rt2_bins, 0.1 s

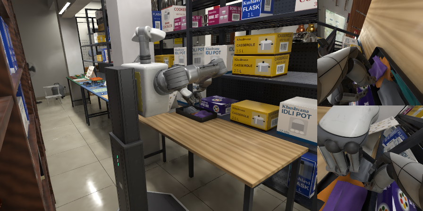R 657 229 118, 10 -1 -99, 6 100 0, 17, tips 15 28 134, 17 74 135, 7 47 80, -11 43 71. L 580 225 121, 50 0 -86, 0 100 0, 17, tips 15 -28 134, 16 -74 136, 7 -47 80, -11 -43 72. Base. Camera -492 -1025 597, 49 82 -28, 85 -53 -6

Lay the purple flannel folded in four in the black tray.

0 127 126 132 128 128 128 215 128 128 128 128 128 128 128 128 128 128 128 128 126 126 132 128 128 128 215 128 128 128 128 128 128 128 128 128 128 128 128 128 128 128
